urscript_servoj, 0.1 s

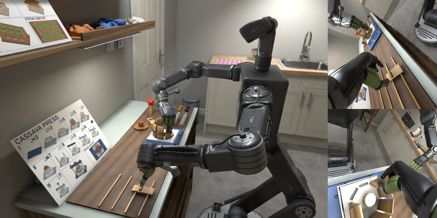R joints 87 18 -97 81 127 -67 -82, 424 32 116, 2 7 -100, -67 74 4, 0, tips 17 37 124, 17 55 125, 6 45 63, -10 43 56, -22 42 51. L joints 79 84 -96 95 129 -54 -106, 425 399 81, 35 0 -94, 0 100 1, 26, tips 15 -19 124, 15 -75 125, 7 -44 74, -10 -40 66, -21 -39 60. Torso joints 431. Base. Camera 161 1078 699, 25 -88 -40, -96 -27 0
servoj([1.5250, 0.3187, -1.7010, 1.4063, 2.2234, -1.1767, -1.4246]) # right
rq_move(255) # right
set_thumb([0.017, 0.037, 0.124]) # right
set_index([0.017, 0.055, 0.125]) # right
set_middle([0.006, 0.045, 0.063]) # right
set_ring([-0.010, 0.043, 0.056]) # right
set_little([-0.022, 0.042, 0.051]) # right
servoj([1.3860, 1.4710, -1.6828, 1.6513, 2.2485, -0.9418, -1.8442]) # left
rq_move(186) # left
set_thumb([0.015, -0.019, 0.124]) # left
set_index([0.015, -0.075, 0.125]) # left
set_middle([0.007, -0.044, 0.074]) # left
set_ring([-0.010, -0.040, 0.066]) # left
set_little([-0.021, -0.039, 0.060]) # left
set_torso([0.431])
set_base([0.000, 0.000, 0.0000])

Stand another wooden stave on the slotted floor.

servoj([1.5185, 0.2746, -1.7084, 1.3334, 2.2411, -1.2213, -1.4280]) # right
set_thumb([0.019, 0.047, 0.121]) # right
set_index([0.018, 0.046, 0.122]) # right
set_ring([-0.011, 0.043, 0.056]) # right
servoj([1.4588, 1.4693, -1.7637, 1.6506, 2.2596, -0.9347, -1.8517]) # left
set_thumb([0.015, -0.018, 0.124]) # left
set_index([0.015, -0.074, 0.125]) # left
set_base([0.000, 0.000, -0.0001])
